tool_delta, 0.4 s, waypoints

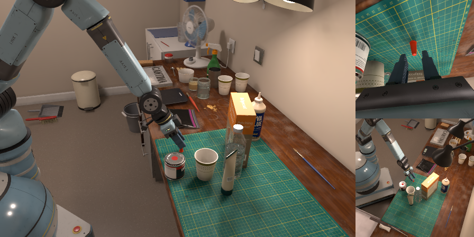R 13 626 822, 49 87 4, -9 0 100, 32. Camera 678, 0 53 85, 100 0 0

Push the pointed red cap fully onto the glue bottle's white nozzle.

R510500520500500500500
